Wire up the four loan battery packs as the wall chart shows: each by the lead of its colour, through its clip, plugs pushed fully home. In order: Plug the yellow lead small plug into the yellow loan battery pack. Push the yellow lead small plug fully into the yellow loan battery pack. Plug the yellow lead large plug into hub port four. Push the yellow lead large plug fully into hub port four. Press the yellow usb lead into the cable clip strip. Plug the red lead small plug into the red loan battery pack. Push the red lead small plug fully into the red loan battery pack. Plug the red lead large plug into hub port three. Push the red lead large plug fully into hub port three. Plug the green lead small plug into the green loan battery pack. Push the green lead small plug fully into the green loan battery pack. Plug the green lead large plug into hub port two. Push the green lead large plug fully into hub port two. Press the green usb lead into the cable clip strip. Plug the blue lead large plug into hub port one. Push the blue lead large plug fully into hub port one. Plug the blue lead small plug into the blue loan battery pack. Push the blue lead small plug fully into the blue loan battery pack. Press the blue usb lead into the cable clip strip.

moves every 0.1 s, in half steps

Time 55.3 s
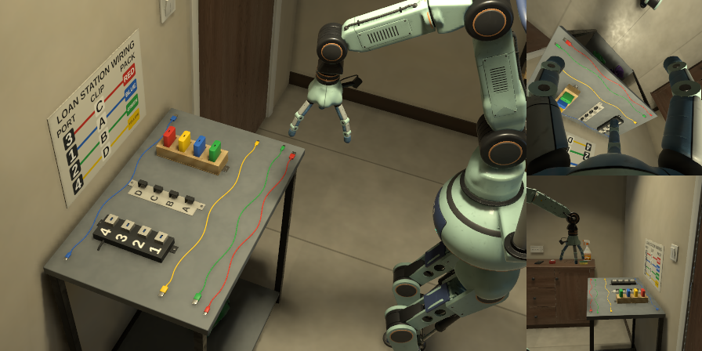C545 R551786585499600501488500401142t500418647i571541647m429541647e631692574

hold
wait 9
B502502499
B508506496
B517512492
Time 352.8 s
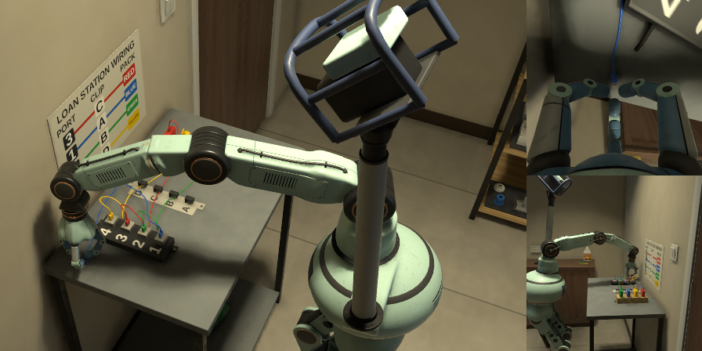C545 R400851520500599485587492451016t500484632i514508632m486508633e482761524

hold
hold
R501516509
R503532516
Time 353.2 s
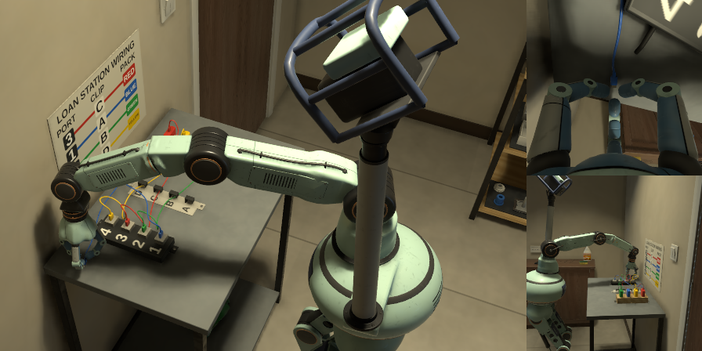C545 R401853521501599485587492450016t500484632i514508632m486508633e482762524

R502532511500498500500
R501522504
R500514500
R500510500
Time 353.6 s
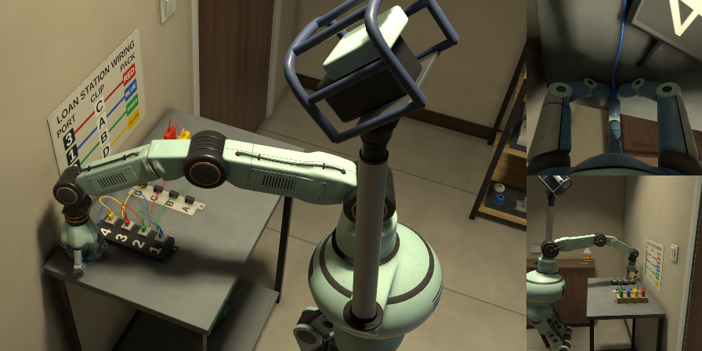C545 R401857522501599485587492451016t500484632i514508632m486508633e481765525

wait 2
Rt500504500i496498500m504497500
hold
Rt500500501i499499500m502498500
Rt500501499i498499498m502498498
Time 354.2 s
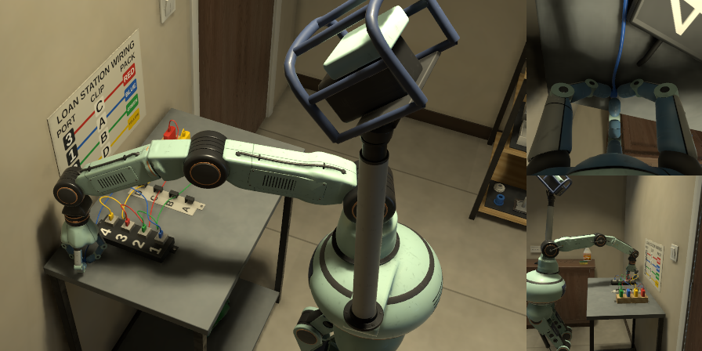C545 R401857521500599485587492451013t500486633i512507633m487508633e481765525

Rt500502498i497498497m503498497
Rt500503498m504497498
Rm503498499
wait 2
R501478503
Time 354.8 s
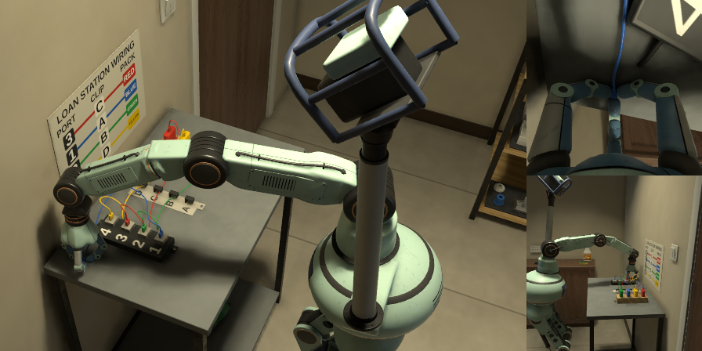C545 R401858522500599485587492451011t500487632i511507632m489507631e481765525

R501448504502500501500
R501420522505500504500
R502410537511498504500
R501420545513498505500
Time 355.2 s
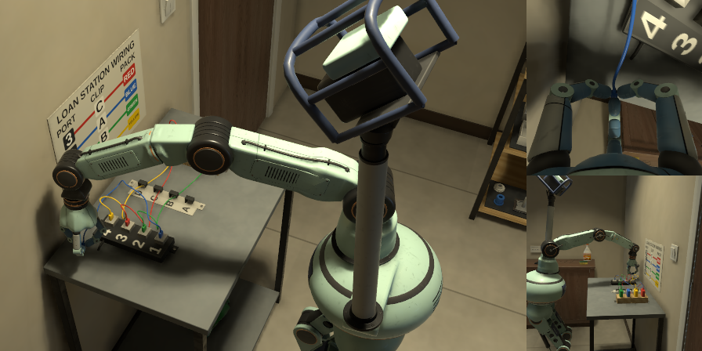C545 R401842526498599489587497451011t500487632i511507632m489507632e484753526

R502440541511498504500
R504448542511500504500
R505448544512500502500
R510438557510500501500i498497499m501499500
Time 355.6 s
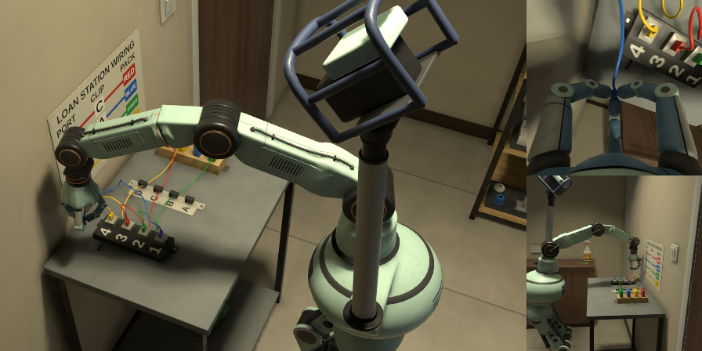C545 R402830536495600498588503452011t500487632i511507632m489507632e487744528

R515426571508500503500
R520422580506502502500
R524424583i499497499m500500499
R526426582502506501500
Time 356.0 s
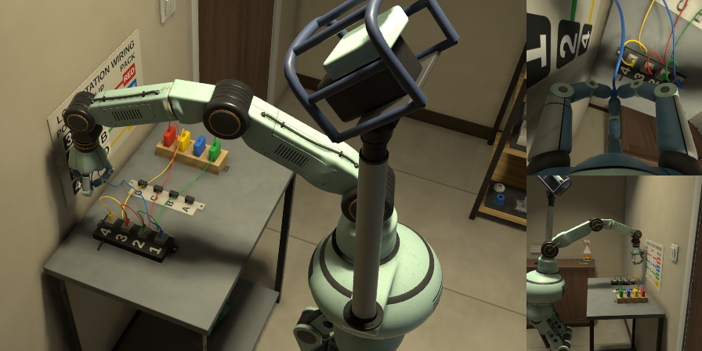C545 R405816550493600502587507451011t500487632i512507632m489507632e493734535

R527424580500512500500
R529422578498520499500
R530424577498524499500
R533424573498528499500
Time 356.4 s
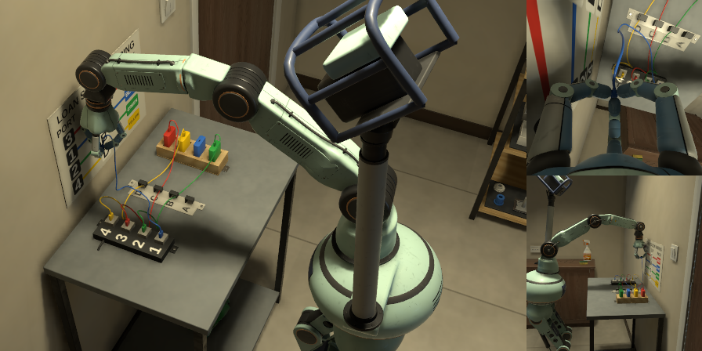C545 R412797570493600502580507440011t500487632i512506632m489507631e499728542

R532422571498532499500
R525440556500528500500
R517458540500522500500
R511474523501512498500
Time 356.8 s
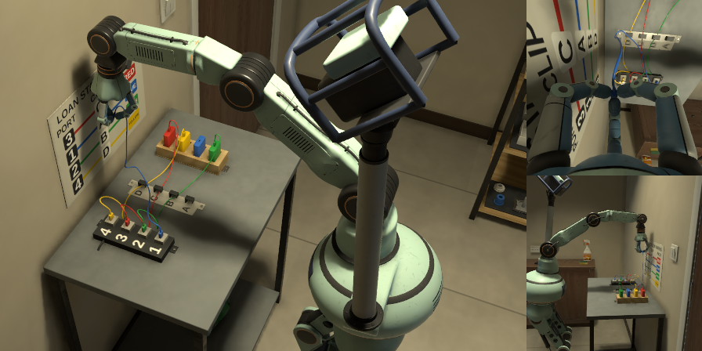C545 R418783582493600502566506425011t500487632i512506632m489507631e502726547

R507488511501504498500i498497498m500500501
hold
R500500500
Ri498498498m501499499
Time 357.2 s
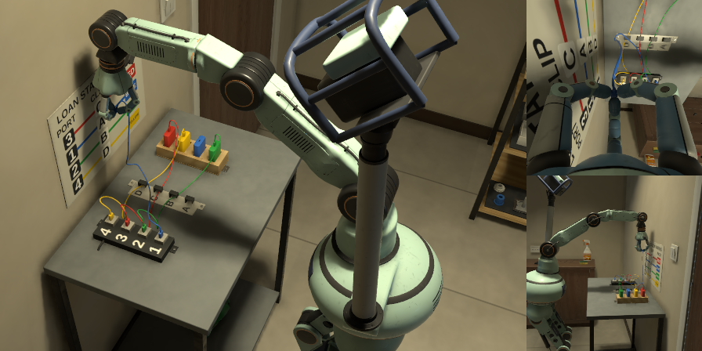C545 R419782584494600503564506424011t500487632i512506632m489507632e502727548

hold
hold
hold
hold
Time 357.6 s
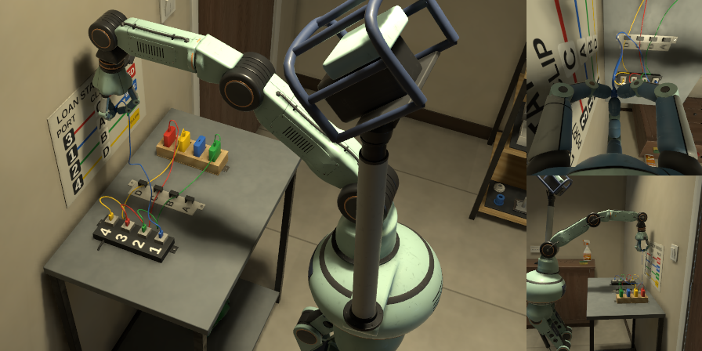C545 R419782584494600503564506424011t500487632i512507632m489507632e502727548

hold
hold
hold
hold
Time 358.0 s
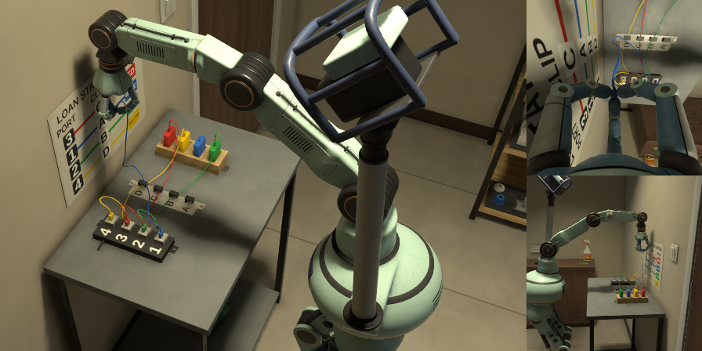C545 R419782584494600503564506424011t500487632i512507632m489507632e502727548

hold
R510488508498516499500
R519476517497534501500
R529464527497550501500
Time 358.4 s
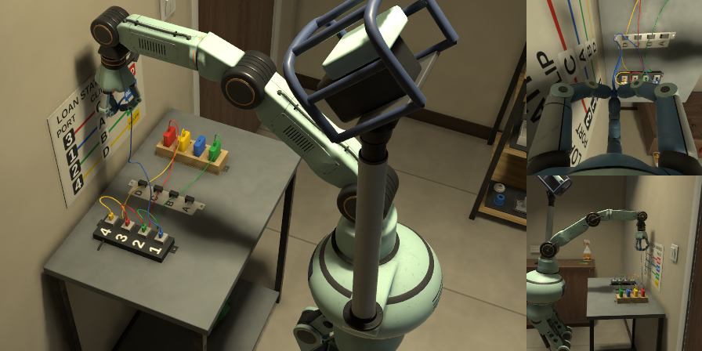C545 R421779585494600503554506416011t500487632i512507632m489507632e503725548

R537458534496562499500
R540454536496566499500i497497498
R540456536496568499500
R543458534496570499500
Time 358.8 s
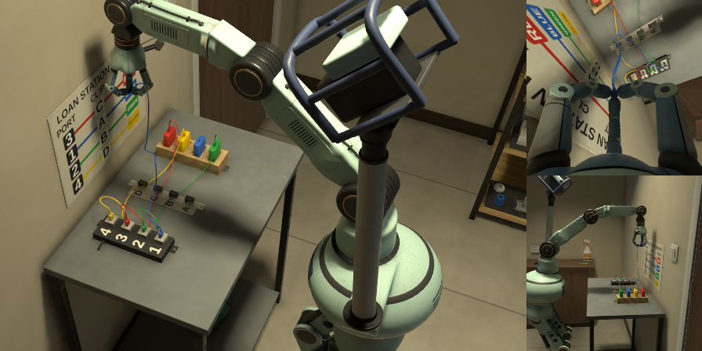C545 R429770593495600502508503400011t500487632i512506632m489507632e508721551

R544464533496568499500
R546470531496568499500
R548476532496568499500
R551480531497568497500
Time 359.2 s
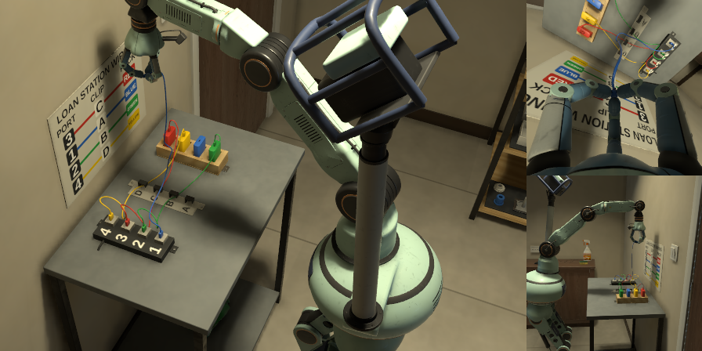C545 R438763599496600502463500407011t500487632i512506632m489507632e514716553

R553484530497568497500
R553490530499568497500
R554492528499566497500
R554494526497566497500
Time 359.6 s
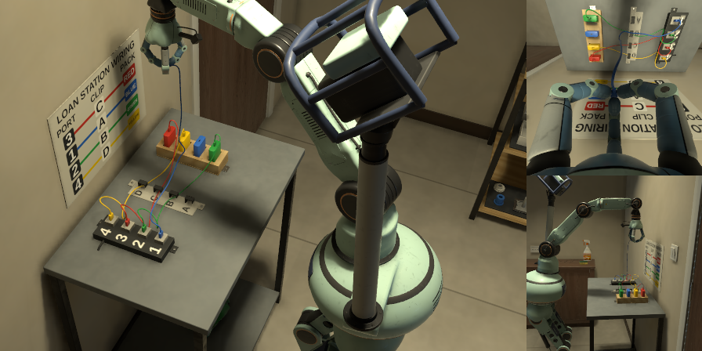C545 R450760605498600502422499437011t500487632i512506632m489507632e521711554

R555496524497568497500
R552498521499568497500
R553496519499568497500
R553498517499568497500
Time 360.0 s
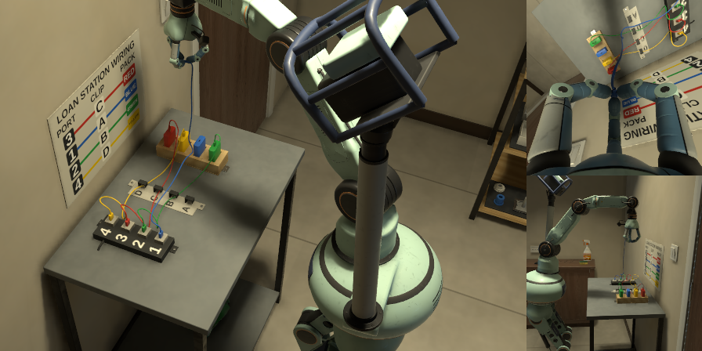C545 R463760611499600500400499491011t500487632i512506632m489507632e528706554

R550500514499568497500
R550502509501568498500
R550502507501568498500
R549500505501568498500
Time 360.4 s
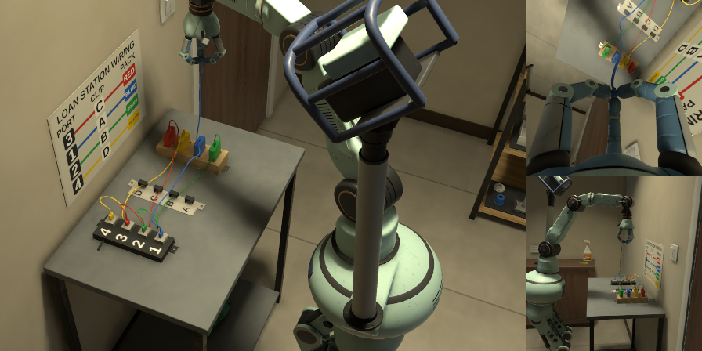C545 R474760613500600500409500541011t500487632i512506632m489507632e535701552

R547502506500566500500
R538502505500556500500
R528502504500542500500
R515500501501522498500
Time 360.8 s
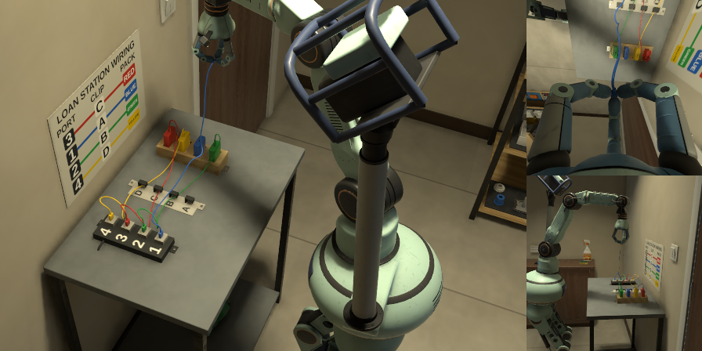C545 R483760614500600500434500575011t500487632i512506632m489507632e540697549

R506500500i498498499
hold
Rm500500501
hold
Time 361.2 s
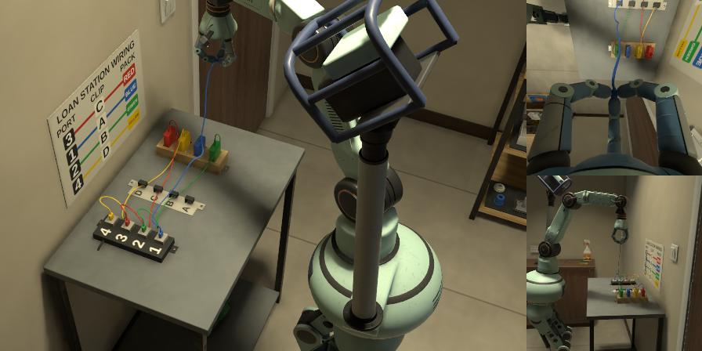C545 R484760614500600500436500577011t500487632i512507632m489507632e540697549

hold
Rm501499499
B493500500
B478500500
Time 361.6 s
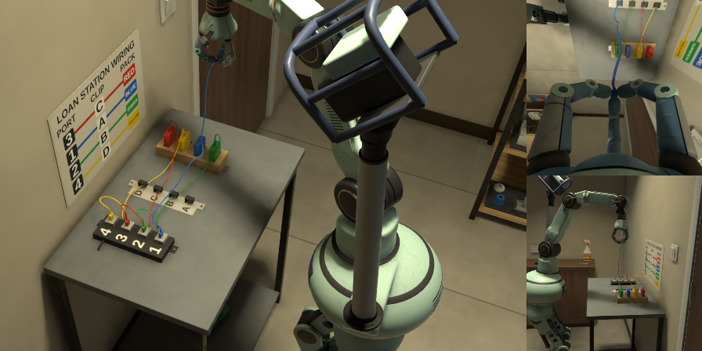C545 R484761614500600500436500577011t500487632i512507632m489507632e541697549

R507498498499500502500 B464501500
R512494496 B458501500
B463501500
B477500500
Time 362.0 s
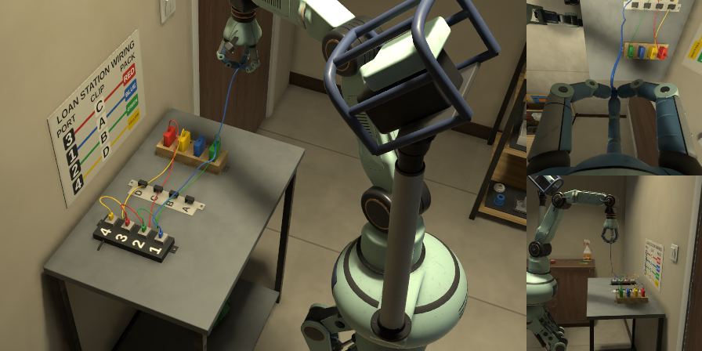C545 R501760607499600500436499577011t500487632i512507632m489507632e556697543

hold
hold
hold
hold
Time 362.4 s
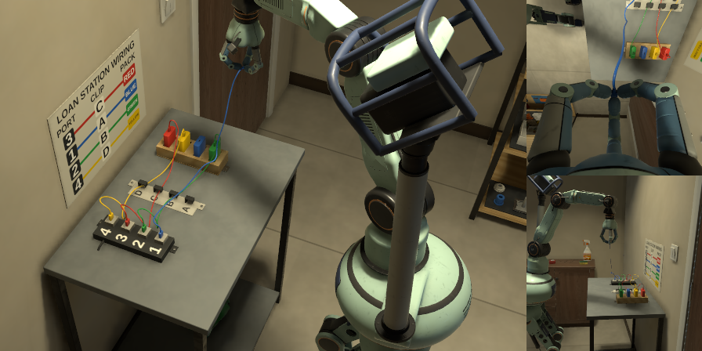C545 R500761607500600500436500577011t500487632i512507632m489507632e557697542

hold
hold
hold
hold
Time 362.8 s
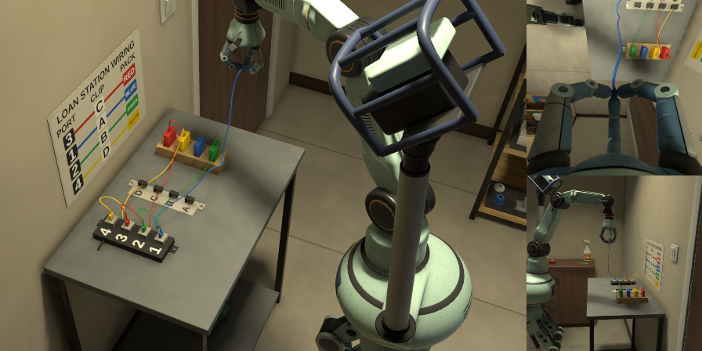C545 R501760607500600500436500577011t500487632i512507632m489507632e557697542

hold
hold
hold
hold
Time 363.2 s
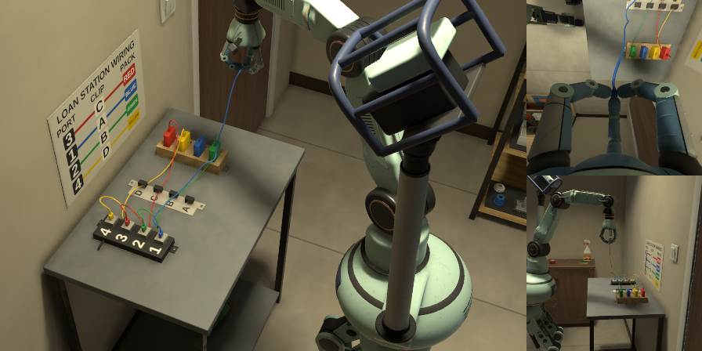C545 R501760607500600500436500577011t500487632i512507632m489507632e558697542

hold
hold
R500504500
R500526500
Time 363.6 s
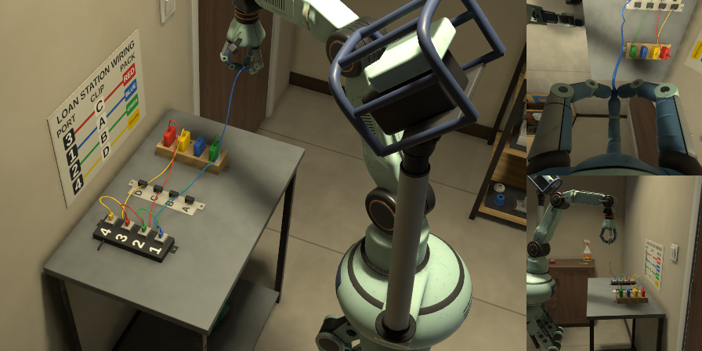C545 R501761607500600500436500577011t500487632i512507632m489507632e557697542

R499552502
R499578502
R499598502
R498604499
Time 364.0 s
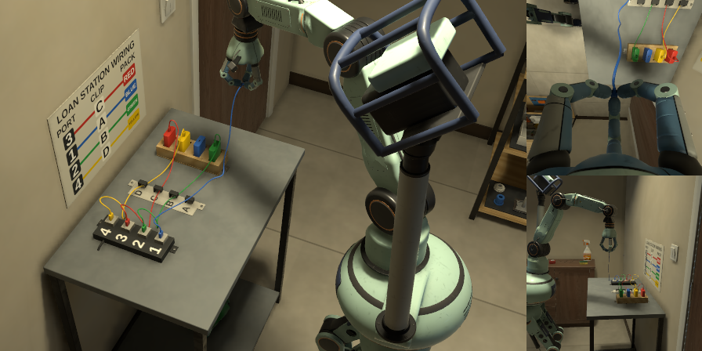C545 R501777608500600500436500577011t500487632i512507632m489507632e556698544

R493608495497502501500i497497497
R488604487495502502500
R484604479492502504500
R478598471490504505500
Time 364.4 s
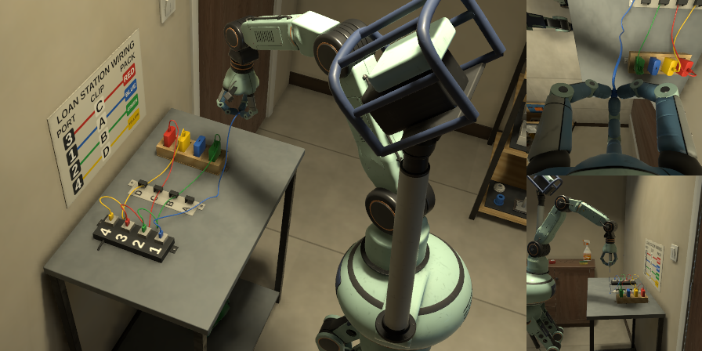C545 R498800605499600496437502577010t500487632i511507632m489506632e551703548

R476594466487504506500
R478574471489502507500
R484552479492502506500
R491528488495502502500
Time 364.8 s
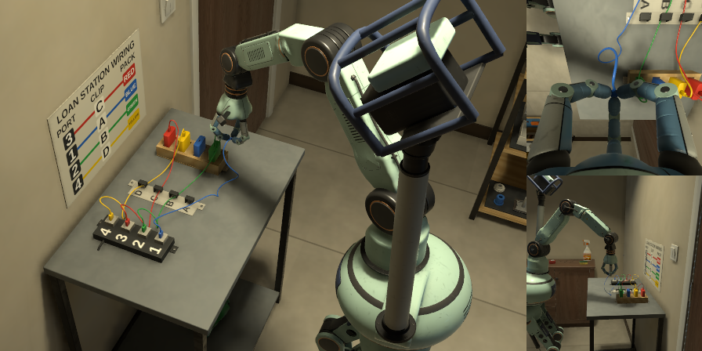C545 R494815599495599489438506578010t500487632i511507632m489506632e546708552

R496514492i498497499
hold
hold
Rm500500499
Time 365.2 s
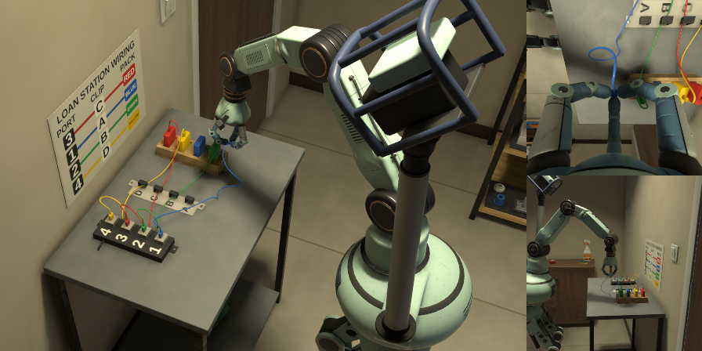C545 R493818598495599487438507578010t500487632i512507632m489506632e545709553

hold
hold
hold
hold
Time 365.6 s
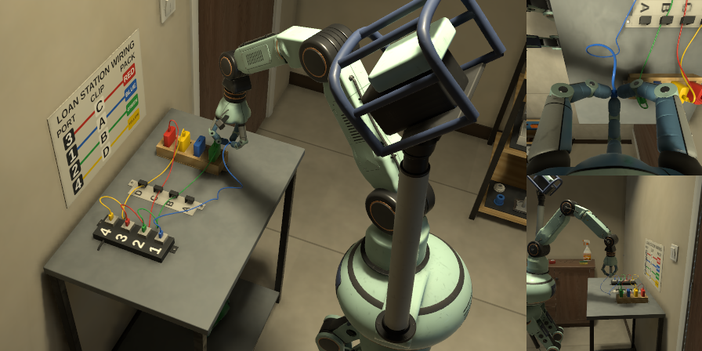C545 R493818598495599487438507578011t500487632i512507632m489507631e545709553

hold
R495500502
R476500508
R452502517
R427504525
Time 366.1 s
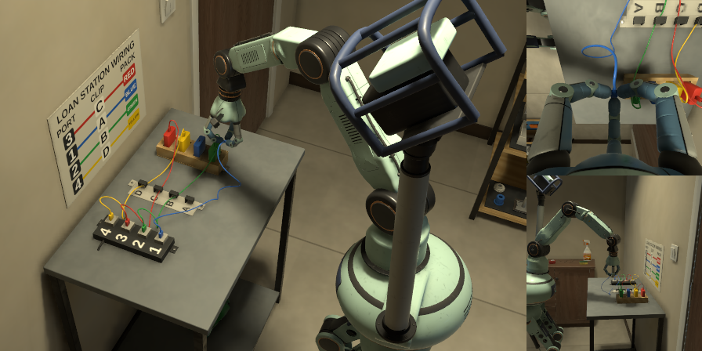C545 R488818600495599487438507579011t500487632i512507632m489507631e542712554

R413506529
R429518528
R453530524i497497498m501500500
R474540520
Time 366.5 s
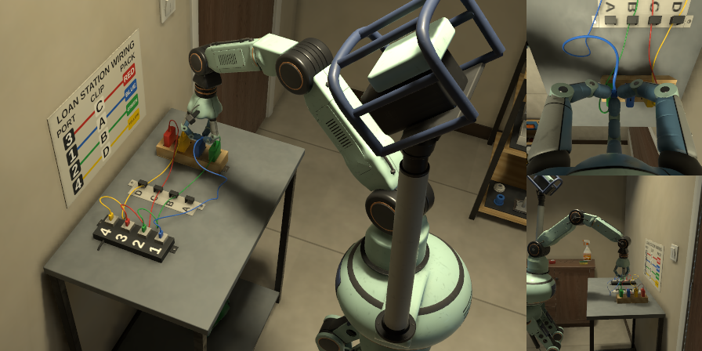C545 R473822606495599487438508578011t500487632i512507632m489507631e533724560

R487544519
R495542515i498497498
R497534509
R497528508
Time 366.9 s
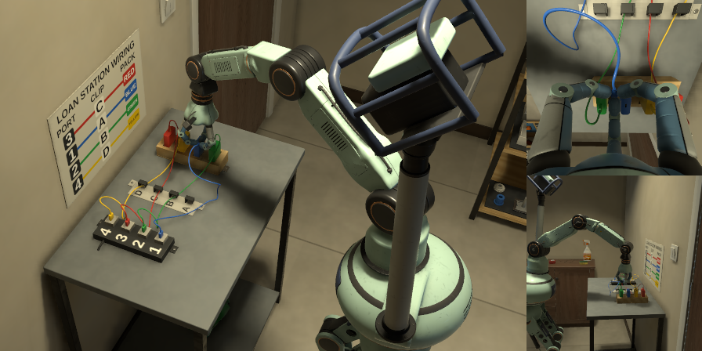C545 R471830609495599487438507578011t500487632i512507632m489507632e530731563

R499522508
R500516506
R499508502
hold
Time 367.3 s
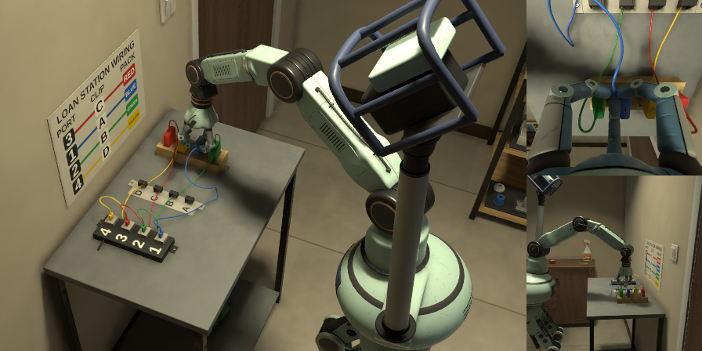C545 R471834610495599487438507578011t500487632i512507632m489507632e529733565

hold
R500500500
hold
hold
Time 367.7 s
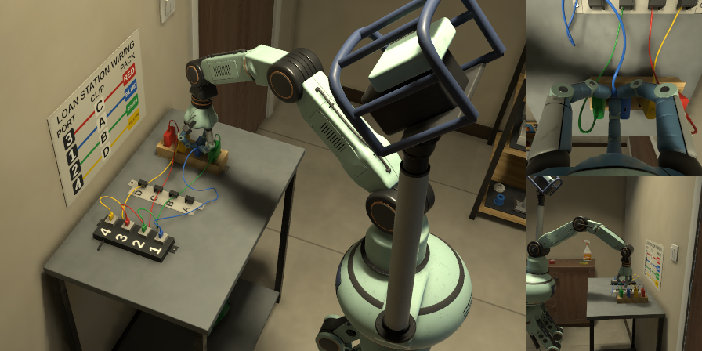C545 R470834610495599487438507578011t500487632i512507632m489507632e529733565

hold
hold
hold
hold
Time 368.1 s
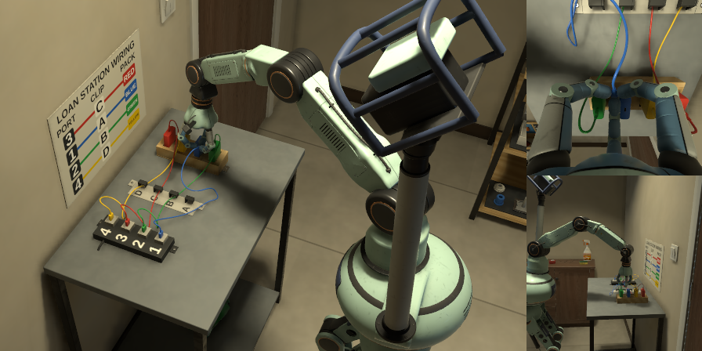C545 R470834610495599487438507578011t500487632i512507632m489507632e529733565

hold
hold
hold
hold
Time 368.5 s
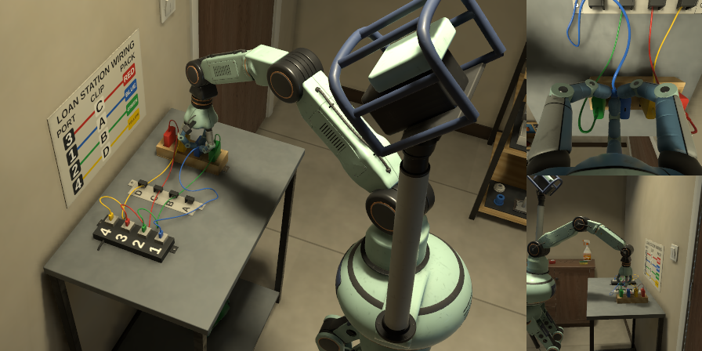C545 R470834610495599487438507578011t500487632i512507632m489507632e529733565

hold
hold
R489502507
R479506512
R479514512
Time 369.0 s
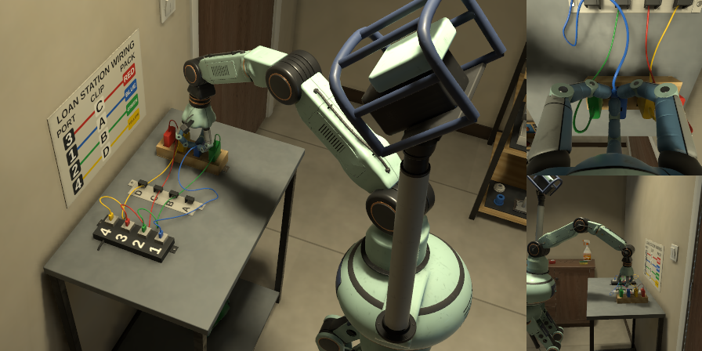C545 R468834612495599487438507579011t500487632i512507632m489507632e528736565

R484518509
R492516506
R497512503
hold
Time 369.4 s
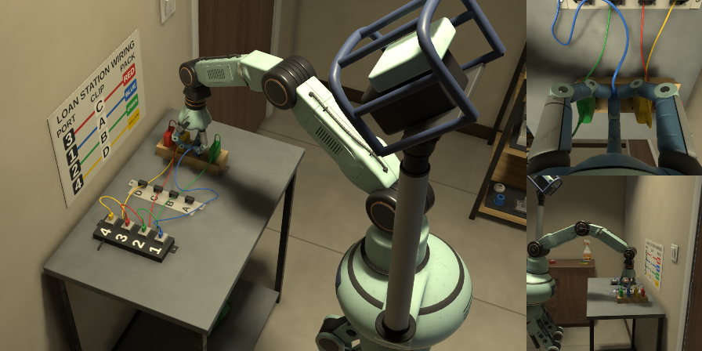C545 R466837613495599487438507578010t500487632i512506632m489506631e526740567

R500506500i498498498m499500501
hold
hold
hold
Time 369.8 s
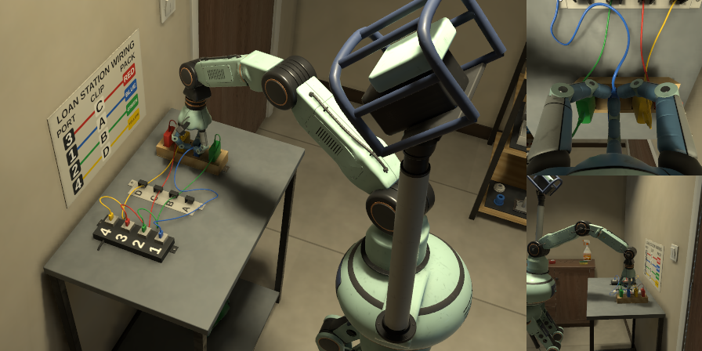C545 R466837613495599487438507579011t500487632i512506632m489506631e526740567

R504504506
R506502513
R504500512501500498500
R504496508503500499500
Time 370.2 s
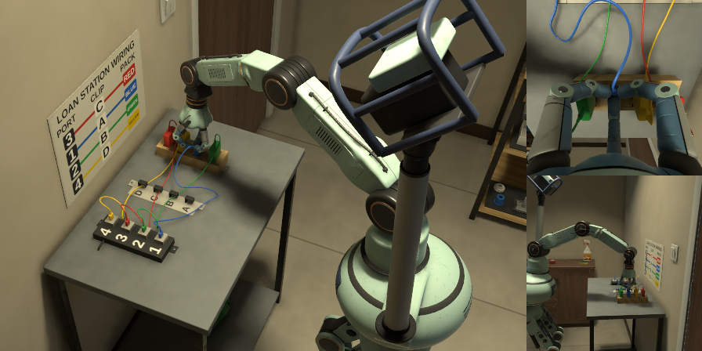C545 R467837615495599488438507579010t500487632i512507632m489506631e527741567

R502494505505500498500
R502492505507500498500i498498499m501500499
R502494507507500498500
R505494510508500496500
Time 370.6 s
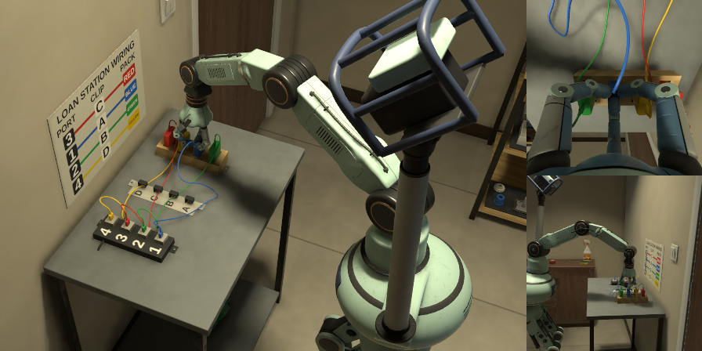C545 R467836616497600492439504579011t500487632i512507632m489506631e527739566

R504494512510500497500
R504496512510500497500
R504500512508500496500
R505502510506500496500
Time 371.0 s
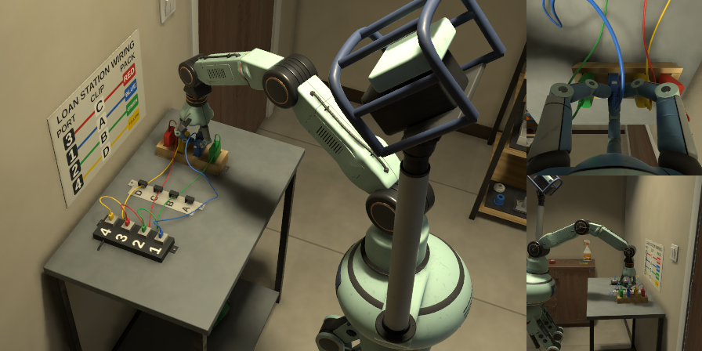C545 R468835619499600498439501579011t500486632i513507633m490506631e527738566

hold
R500500500503500499500
R500500500
hold
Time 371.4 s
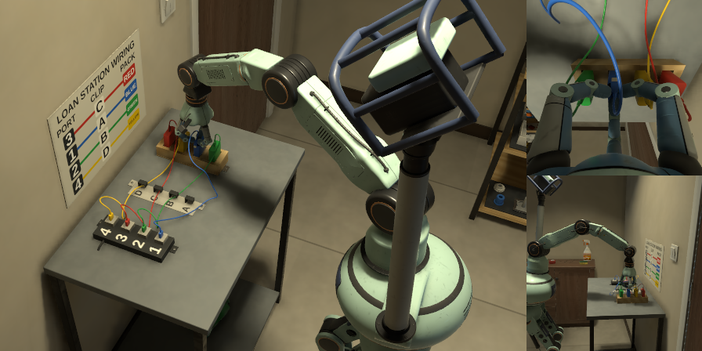C545 R469835619500600500439500579011t500486632i513507633m490506631e526738565

hold
hold
R499496497
R499492497
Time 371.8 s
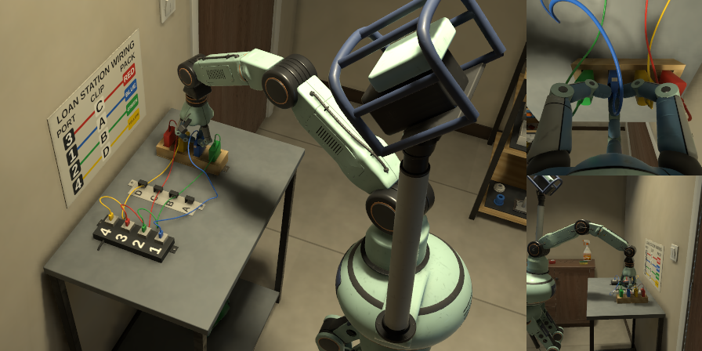C545 R468835619500600500439500579011t500486632i512507633m490506631e526738565

R499490497
R500490500500494500500
R499490504509466499500
R497490509518432498500
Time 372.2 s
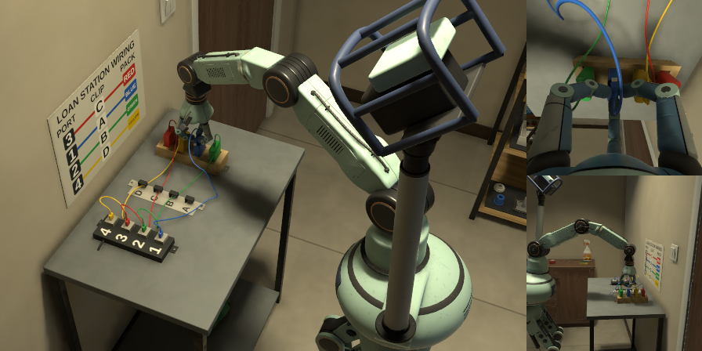C545 R468833620501600503430498572011t500486632i512507633m490506631e527736564

R494492511525408501500
R499494510528398504500
R501494509529392508500
R504496508525394513500
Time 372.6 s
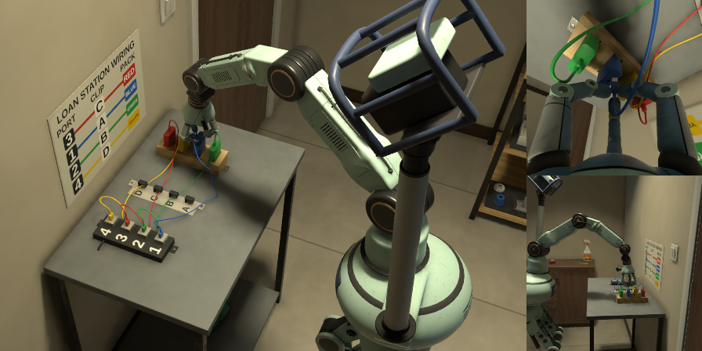C545 R467831622489597520401488504011t500487632i512507633m490506631e530727560

R507498505520410516500
R505498504513424517500
R505498504511430517500
R504498501507438515500
